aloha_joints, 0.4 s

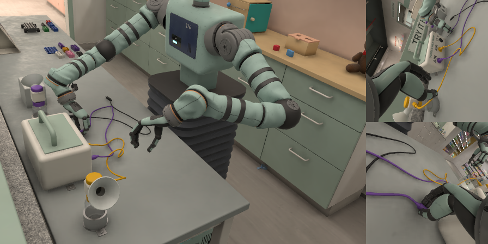R joints 56 14 -41 53 110 -96 -53, 493 -11 16, 1 1 -100, -40 92 0, 12, tips 13 27 104, 18 51 105, 3 51 105. L joints 1 67 1 120 86 -60 -8, 432 345 152, 33 8 -94, -67 72 -17, 26, tips 12 -20 105, 18 -59 105, 4 -59 105. Torso joints 316. Base. Camera 836 1027 708, -53 -68 -51, -82 56 11
[0.022, 1.165, 0.017, 2.100, 1.498, -1.042, -0.132, 0.32, 0.012, -0.020, 0.105, 0.018, -0.059, 0.105, 0.004, -0.059, 0.105, 0.978, 0.242, -0.709, 0.921, 1.915, -1.678, -0.925, 0.14, 0.013, 0.027, 0.104, 0.018, 0.051, 0.105, 0.003, 0.051, 0.105, 0.316, 0.000, 0.000, 0.000]

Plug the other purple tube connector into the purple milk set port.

[0.028, 1.164, 0.013, 2.095, 1.499, -1.043, -0.133, 0.33, 0.012, -0.020, 0.105, 0.018, -0.059, 0.105, 0.004, -0.059, 0.105, 0.979, 0.226, -0.707, 0.882, 1.905, -1.666, -0.957, 0.15, 0.013, 0.026, 0.105, 0.018, 0.052, 0.105, 0.004, 0.052, 0.105, 0.316, 0.000, 0.000, 0.000]
